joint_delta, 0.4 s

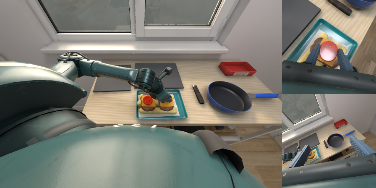R joints 46 93 27 129 -69 87 36, 301 -305 1386, 85 27 -46, 28 -96 -5, 110. L joints 60 49 -80 127 -139 63 47, 429 89 949, 48 -36 -80, -58 -81 1, 48. Torso joints 448. Base. Head 31 52. Camera 93 39 1368, 52 32 -79, 52 -85 0

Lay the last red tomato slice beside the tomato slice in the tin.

L477497491487472482499518 B500500500
